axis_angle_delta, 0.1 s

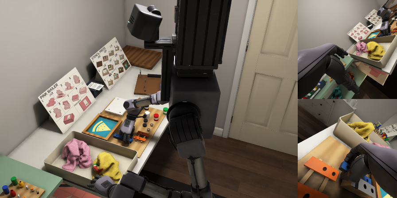R 298 -437 28, 0 0 -100, 40 92 0, 36, tips 15 21 124, 23 72 125, 5 73 126, -11 40 66, -27 38 59. L 360 171 287, 22 -27 -94, -60 72 -35, 96, tips 15 12 123, 26 -105 124, 5 -106 125, -16 -106 122, -40 -102 103. Base. Camera 165 1070 1450, 1 -81 -59, -100 -1 1

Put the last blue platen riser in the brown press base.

right position: 0.0 0.0 0.0; rotation: -0.94 0.31 -0.15 0.1; gripper: 3.4; thumb: 0.0 0.2 0.0; index: 0.0 0.0 0.0; middle: 0.0 -0.2 0.0; ring: 0.0 0.0 0.0; little: 0.0 0.0 0.0
left position: 0.0 0.0 0.0
base: 0.0 0.0 0.0
